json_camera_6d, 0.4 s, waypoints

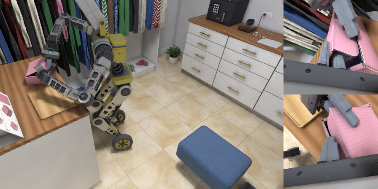R -673 -194 1379, -14 99 -3, -96 -14 -22, 0. L -713 -184 1338, -58 -41 70, 32 67 66, 8. Base. Camera 1676, 4 -78 -63
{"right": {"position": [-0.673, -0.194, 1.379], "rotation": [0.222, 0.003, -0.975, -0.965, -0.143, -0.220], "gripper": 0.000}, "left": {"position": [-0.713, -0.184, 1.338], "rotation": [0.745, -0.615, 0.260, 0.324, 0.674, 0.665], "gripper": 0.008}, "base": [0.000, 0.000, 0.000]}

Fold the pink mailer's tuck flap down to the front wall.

{"right": {"position": [-0.659, -0.220, 1.374], "rotation": [0.221, 0.008, -0.975, -0.964, -0.149, -0.220], "gripper": 0.000}, "left": {"position": [-0.709, -0.180, 1.342], "rotation": [0.765, -0.577, 0.287, 0.277, 0.696, 0.663], "gripper": 0.000}, "base": [0.000, 0.000, 0.000]}
